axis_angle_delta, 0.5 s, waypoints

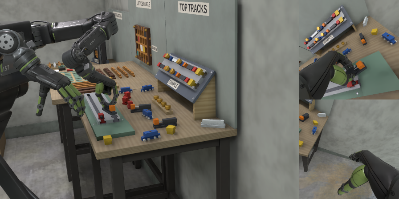R 501 -321 206, 0 1 -100, 96 29 0, 96, tips 15 -12 123, 21 106 124, 4 106 125, -13 107 122, -28 104 102. L 432 95 95, 2 2 -100, -69 -73 -3, 13, tips 15 -32 124, 24 -60 125, 6 -59 125, -10 -43 56, -22 -42 51. Base. Camera 1094 -1170 516, -35 89 -28, 94 35 -6

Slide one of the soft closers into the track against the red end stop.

right position: 0.0 0.1 -0.1
left position: 0.5 -4.6 -4.6; rotation: -0.86 -0.11 -0.49 0.2; gripper: 0.0; thumb: 0.1 -2.0 -0.7; index: -0.1 0.9 -0.4; middle: -0.1 1.2 -0.6; ring: 0.0 0.0 0.0; little: 0.0 0.0 0.0
base: 0.0 0.0 0.0
